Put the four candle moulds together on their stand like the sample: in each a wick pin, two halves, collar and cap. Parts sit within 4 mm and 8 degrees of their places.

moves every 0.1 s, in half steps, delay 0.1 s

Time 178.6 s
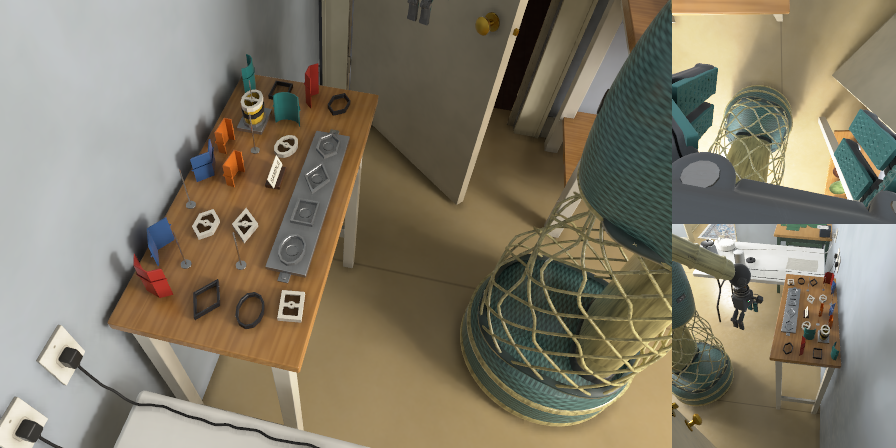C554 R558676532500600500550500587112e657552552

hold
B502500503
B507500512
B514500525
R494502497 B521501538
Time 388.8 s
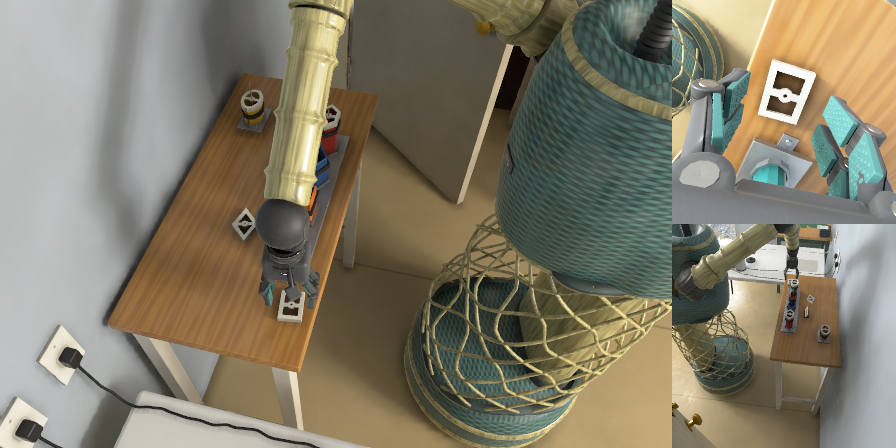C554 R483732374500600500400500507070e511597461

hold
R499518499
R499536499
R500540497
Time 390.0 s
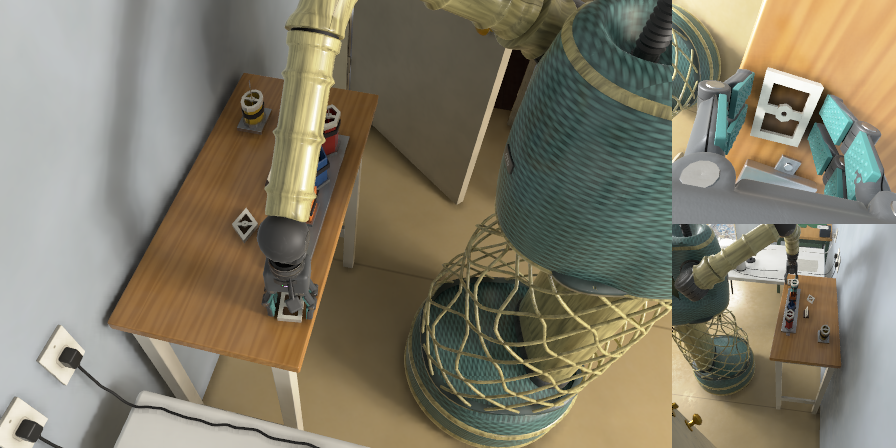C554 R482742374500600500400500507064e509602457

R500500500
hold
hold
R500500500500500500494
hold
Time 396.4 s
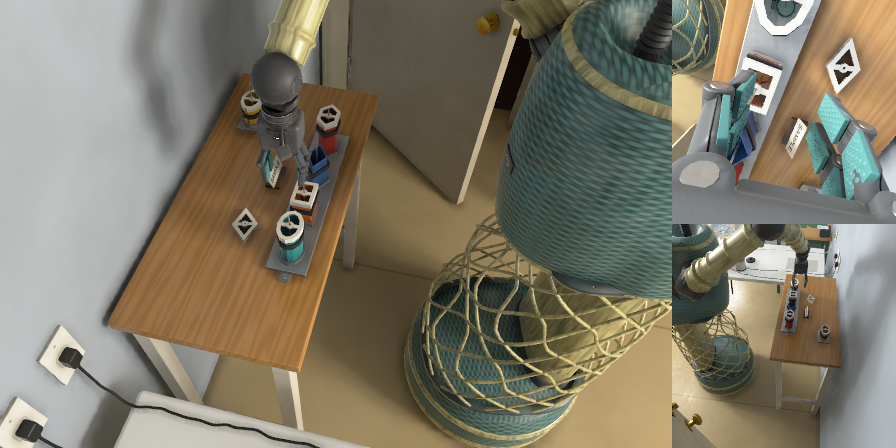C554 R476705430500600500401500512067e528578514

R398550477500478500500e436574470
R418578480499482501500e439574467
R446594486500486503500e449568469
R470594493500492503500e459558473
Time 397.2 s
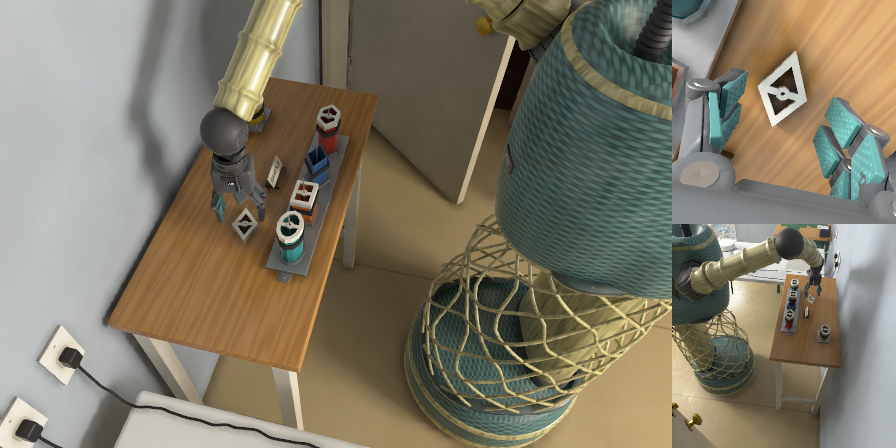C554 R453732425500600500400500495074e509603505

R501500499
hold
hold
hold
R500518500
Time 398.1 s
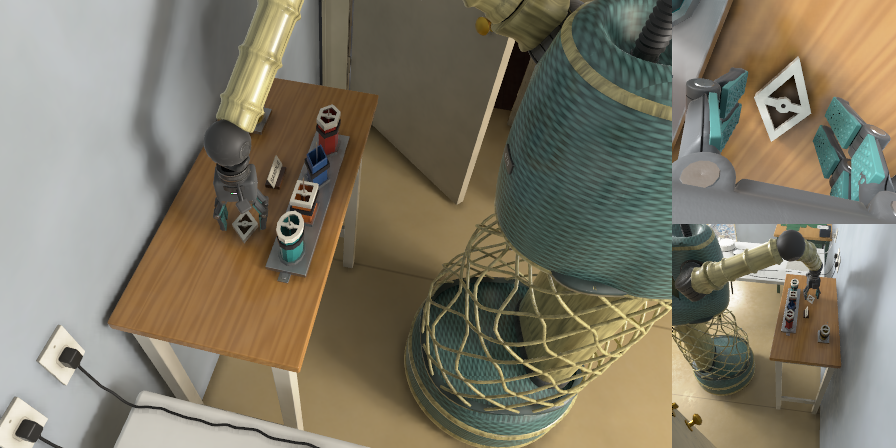C554 R454739424500600500400500495074e507606503

R500520500
R500510500
hold
hold
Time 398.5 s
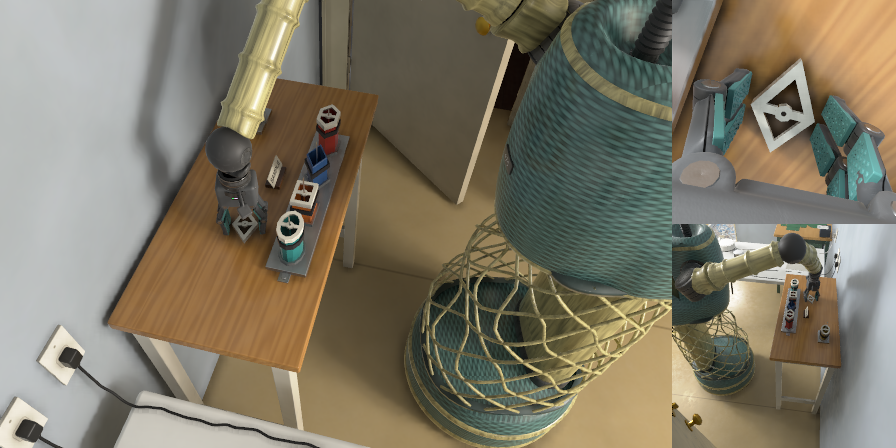C554 R454742425500600500400500495068e505609502

R500500500500500500479
hold
hold
R501498499
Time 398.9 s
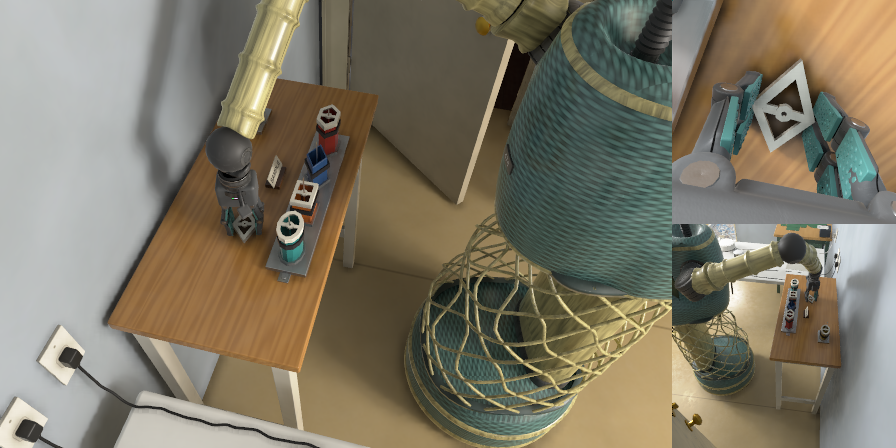C554 R454742425500600500400500495051e505609502

hold
R500500500500500500494
R500500500
hold
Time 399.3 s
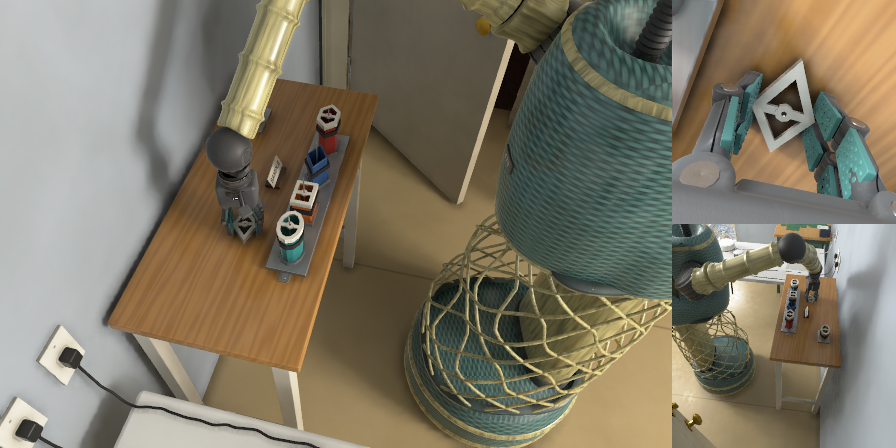C554 R454742425500600500400500495051e505609502

hold
R500490500
R501478501
R511456508500502500500
R523438517500504500500
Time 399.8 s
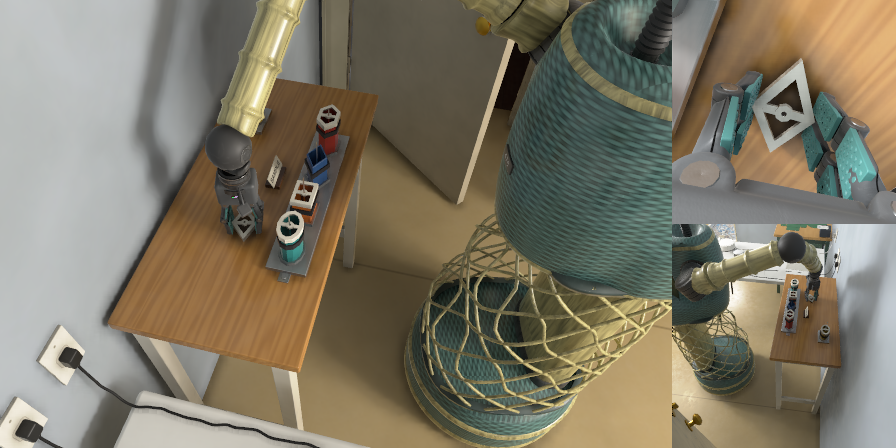C554 R454740425500600500400500495050e506608503

R537420531500506500500e541440544
R551408542500508500500e552432558
R564404555500512500500e566426569
R575408564501514499500
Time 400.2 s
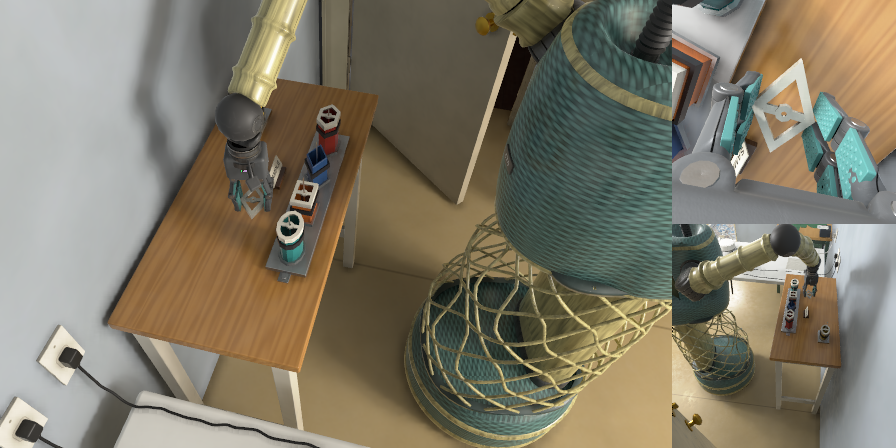C554 R461724431499600500400499499050e515595511

R579422568500516497500
R581438569500516497500
R578462569503516497500e571460565
R573480565503514497500
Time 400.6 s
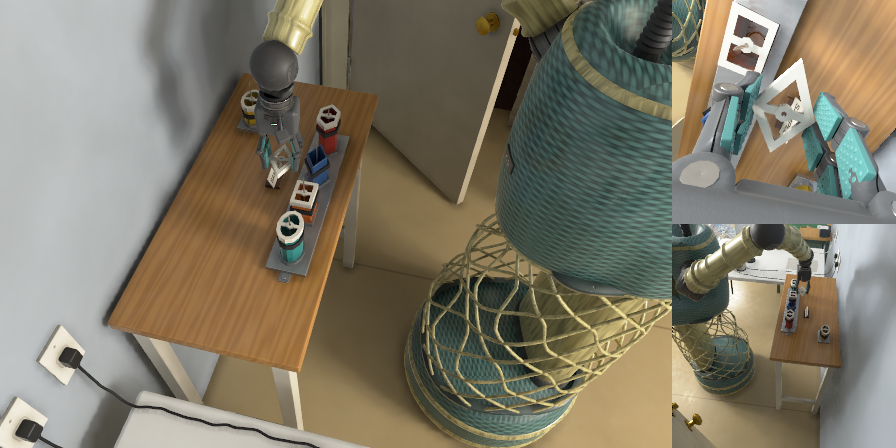C554 R478707445499600499401499510050e532580527

R562492554501512499500
R549498541501510499500
R534506528501506499500
R520510517501504499500
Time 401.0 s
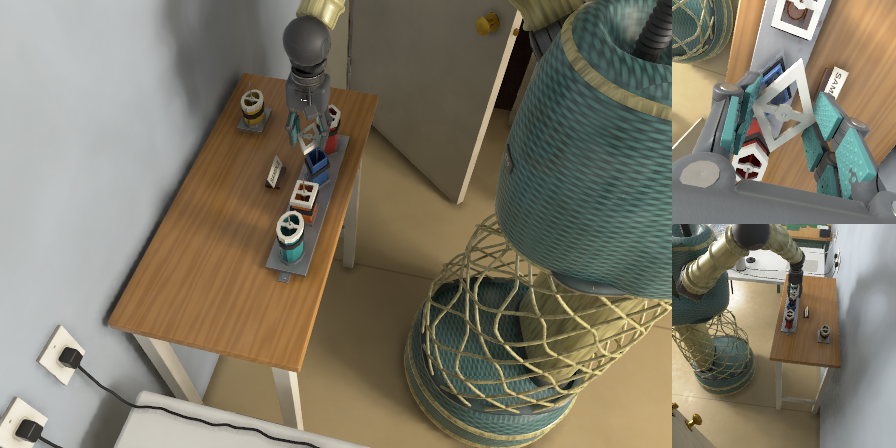C554 R491705457499600500402499519050e544574537

R508508508
R501504501
hold
hold
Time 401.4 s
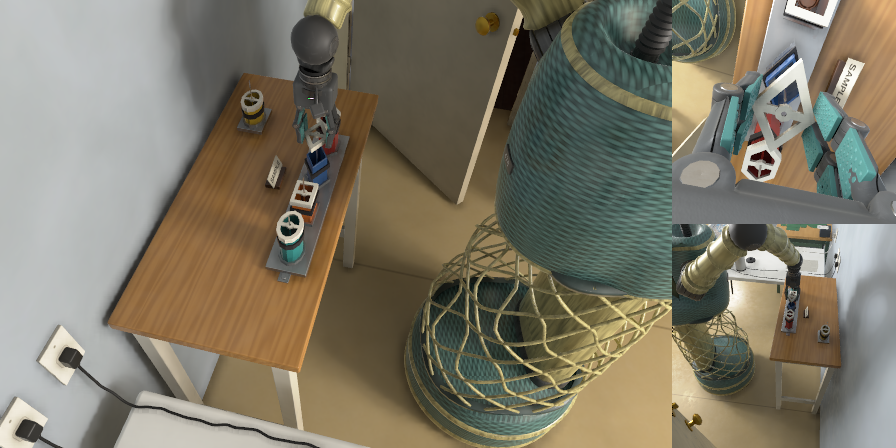C554 R494706459500600500402500521050e545574538

R500504500
R501510499
R501516499
R500518497
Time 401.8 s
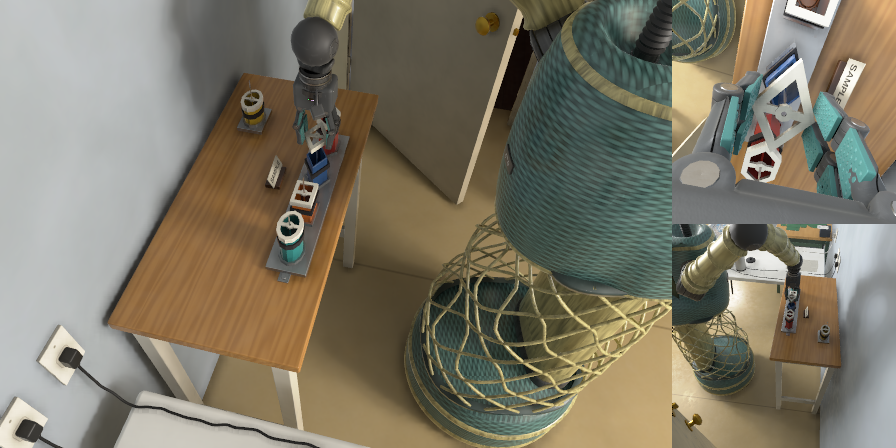C554 R494707459500600501402500521050e544574537

R500522497e486512500
R500524500e483514500
R500526500e484510496
R500526500e486508492
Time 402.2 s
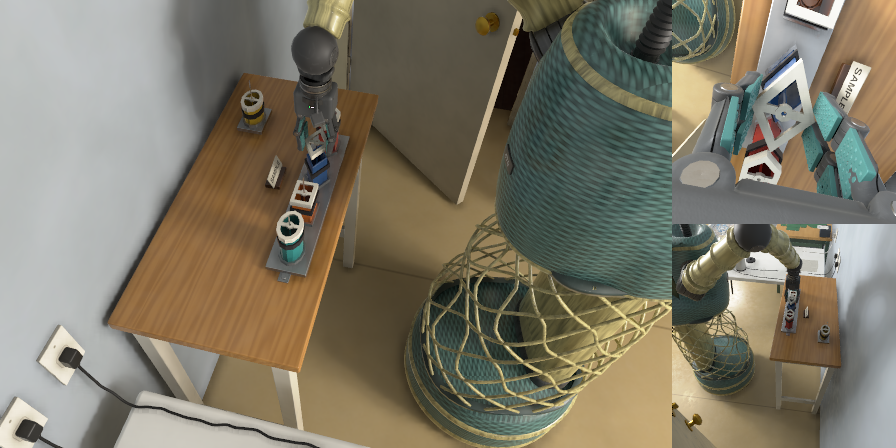C554 R494712459500600501402500521050e541576537

R501526499e486508492
R501524499e486508492
R500520500e490506493
R500514500e493504496
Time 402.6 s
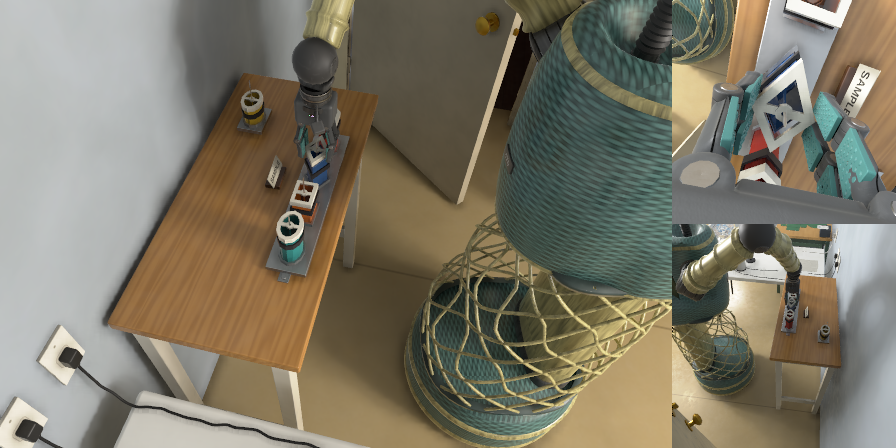C554 R494718459500600501402500521050e538578535

R500510500e494502497
R501508499e494502497
R500506500e497502497
R500504500e499502499
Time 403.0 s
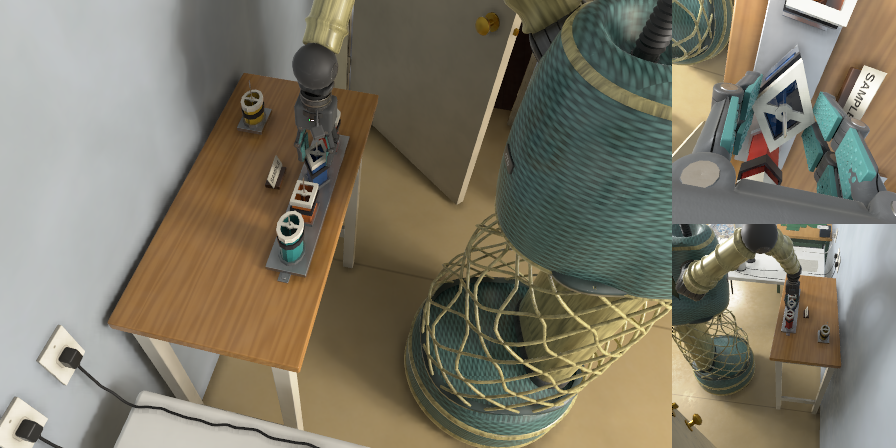C554 R494720459500600500402500521050e537579534

Re499500499
hold
hold
hold
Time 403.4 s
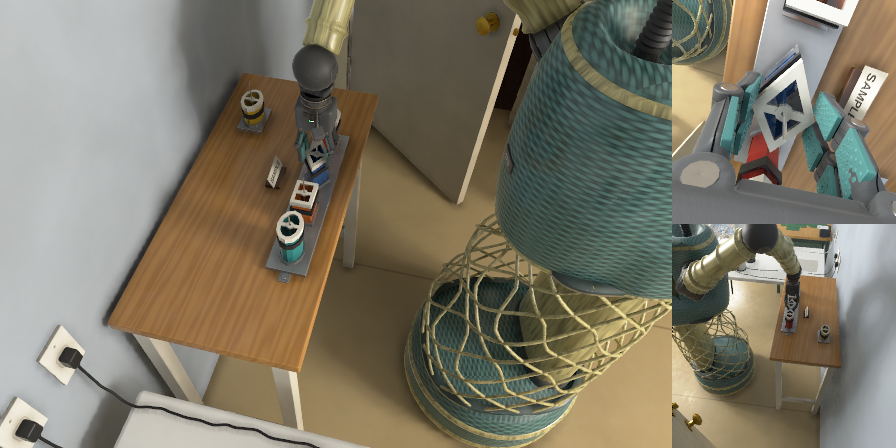C554 R494721459500600501402500521050e536579533

R500500500500500500513
hold
hold
R501500499
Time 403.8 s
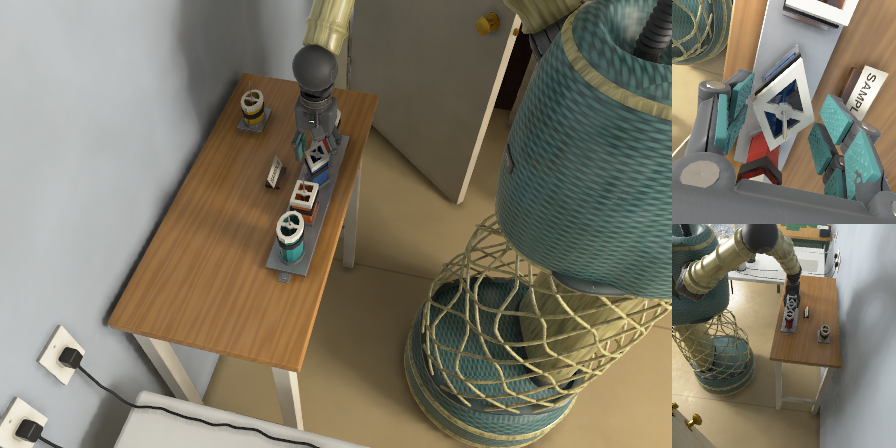C554 R494721459500600501402500521064e536579533

hold
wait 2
R500490500
R501474499
R507450499
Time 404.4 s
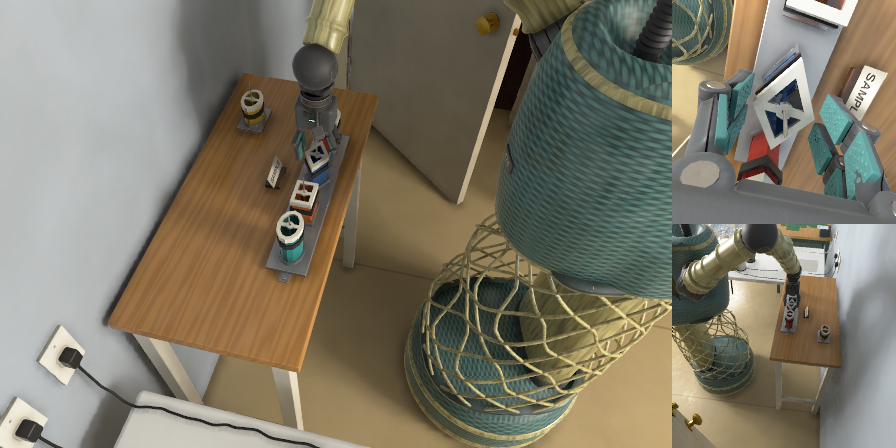C554 R494720459500600500402500521064e537579534

R516430496500500500526
R533414493e558466530
R544404490e566466533
R540408492
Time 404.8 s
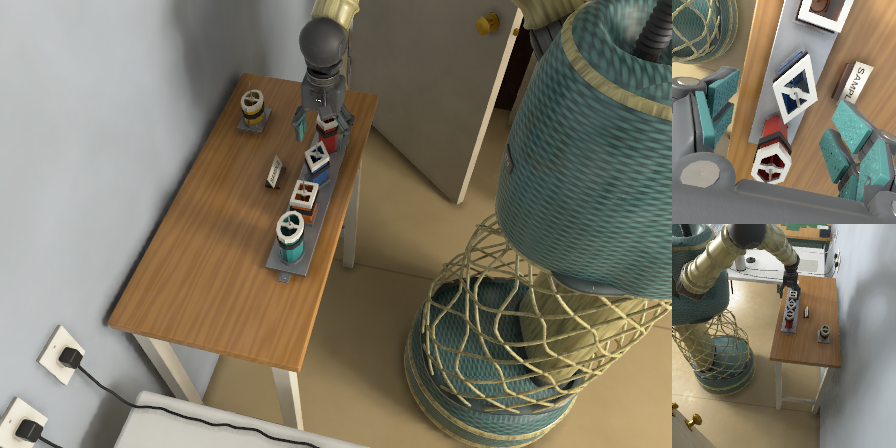C554 R499704458500600500402500521090e546573538

R528422492
R513446496
R503466497
R499484499
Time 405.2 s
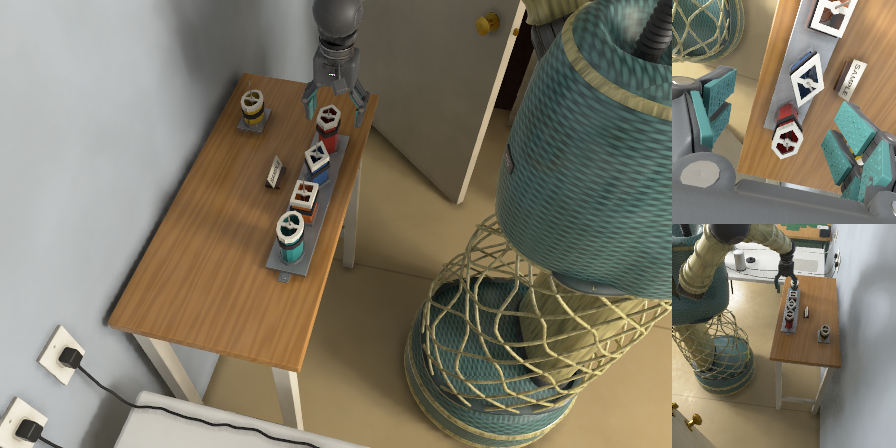C554 R504689457500600500402500521090e558567542

hold
hold
hold
hold
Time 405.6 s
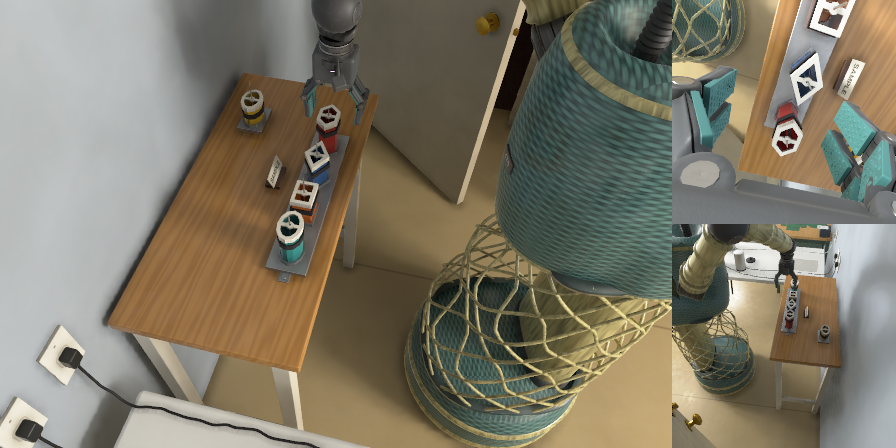C554 R504688457500600500402500521090e559566542

hold
hold
hold
hold
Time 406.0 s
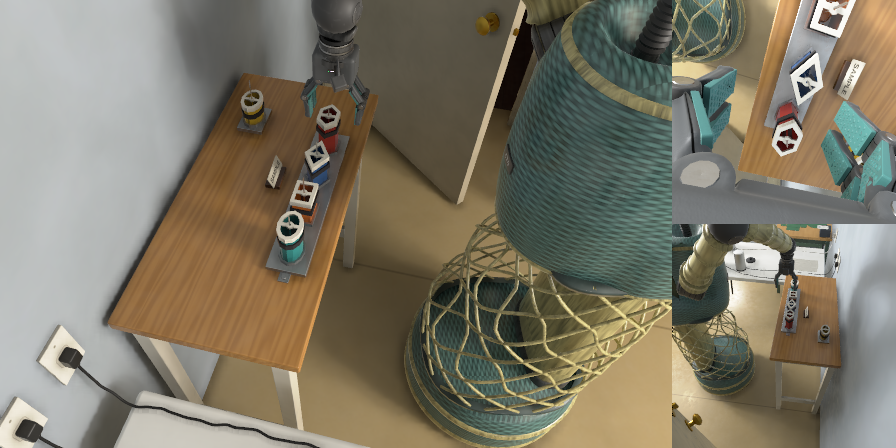C554 R504688457500600500402500521090e558567542

done
